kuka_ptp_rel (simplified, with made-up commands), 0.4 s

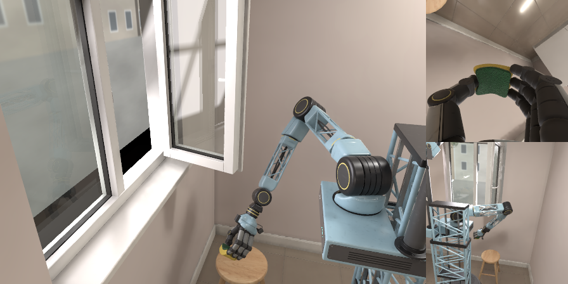R joints 72 79 36 126 -68 -3 -111, 513 -71 743, 37 58 -73, -58 75 31, 64, tips 0 -49 176, 30 35 179, 0 38 179, -30 35 178. Torso joints 604. Camera 305 1012 1773, 24 -88 -41, -96 -27 0

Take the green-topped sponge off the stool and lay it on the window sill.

PTP_REL {A1 -10.83, A2 -9.21, A3 -5.85, A4 6.62, A5 15.50, A6 -13.93, A7 1.49}
GRIP(48.6)
